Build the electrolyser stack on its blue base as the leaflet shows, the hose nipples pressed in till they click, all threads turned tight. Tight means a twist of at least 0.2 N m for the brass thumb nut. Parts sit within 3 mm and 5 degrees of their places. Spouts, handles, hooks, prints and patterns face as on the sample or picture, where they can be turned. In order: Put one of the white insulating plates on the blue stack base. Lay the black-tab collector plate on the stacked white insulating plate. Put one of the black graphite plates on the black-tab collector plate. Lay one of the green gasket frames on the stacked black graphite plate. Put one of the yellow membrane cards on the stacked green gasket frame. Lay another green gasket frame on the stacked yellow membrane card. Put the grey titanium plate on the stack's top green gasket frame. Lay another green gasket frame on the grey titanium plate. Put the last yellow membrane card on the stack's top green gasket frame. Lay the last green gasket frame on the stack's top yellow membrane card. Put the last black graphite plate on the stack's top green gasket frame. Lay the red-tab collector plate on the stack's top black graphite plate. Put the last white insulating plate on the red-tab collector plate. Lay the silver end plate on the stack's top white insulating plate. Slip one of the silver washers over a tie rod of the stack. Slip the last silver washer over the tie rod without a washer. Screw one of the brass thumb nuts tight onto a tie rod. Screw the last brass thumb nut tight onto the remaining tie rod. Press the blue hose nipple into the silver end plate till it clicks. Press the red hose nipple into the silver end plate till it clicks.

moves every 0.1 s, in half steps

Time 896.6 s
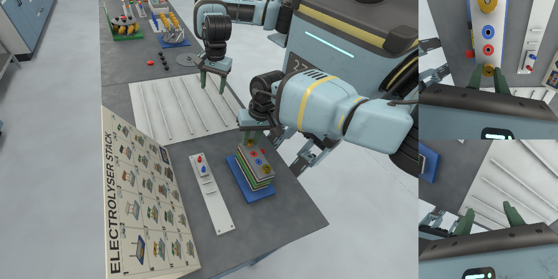C550 R509613405500600499409500540065e499567481 L540625350500600501401500489026e584547290

L500500500500506500500
L500500500500534500500e502496501
L500500500500568500504
L500500500500592500500
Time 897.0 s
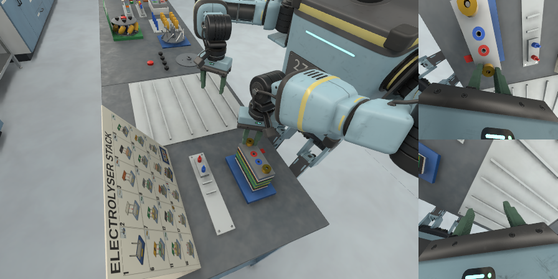C550 R509613405500600499409500540065e500566481 L540625350500600501403500522026e585547291

L498500499500602500500e499506497
L498500499500608500500
L498500499499610502500
L498500499499608502500e500506500
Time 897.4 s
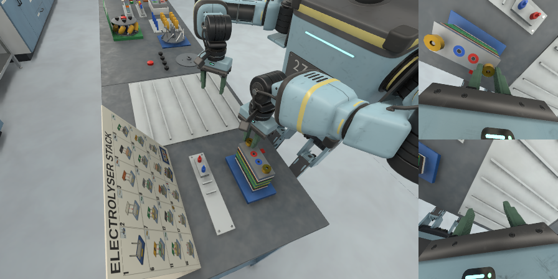C550 R509613405500600499409500540065e499567481 L540626350500600501447499585026e585549290

L498500499500608500500
L498500499500610500500
L498500499500610500500e500504500
L498500499499608502500
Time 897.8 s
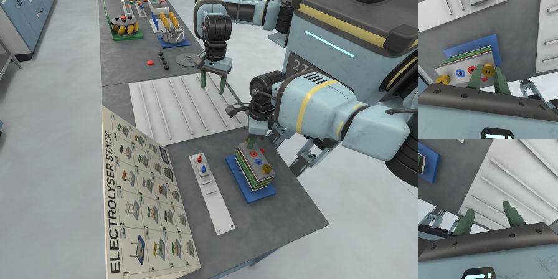C550 R509613405500600499409500540065e500567481 L540626350500600501525499597026e585551289

L497500501499608502500
L497500501498610499500e497504501
L499500502498610499500
L499500502499610502500e500500500
